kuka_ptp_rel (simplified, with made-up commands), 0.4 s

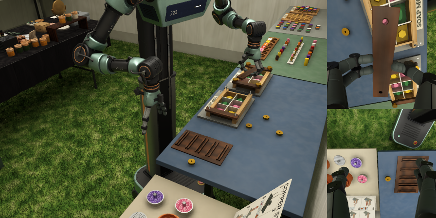R joints -28 33 132 29 -98 -91, 269 -309 192, 0 0 -100, -38 92 0, 126, tips 0 -75 146, 12 74 147, -12 74 147. L joints -30 34 132 30 -96 24, 264 312 190, 0 0 -100, -100 -3 0, 28, tips 0 25 129, 12 -21 130, -12 -21 130. Torso joints 931. Base. Camera 1067 -865 881, -67 51 -55, 62 78 -4

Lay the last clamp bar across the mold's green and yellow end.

R: PTP_REL {A1 0.05, A2 0.05, A3 -0.07, A4 0.07, A5 0.02, A6 0.00}
L: PTP_REL {A1 -7.76, A2 -2.61, A3 -4.91, A4 -4.96, A5 10.64, A6 -40.51}
L: GRIP(13.4)
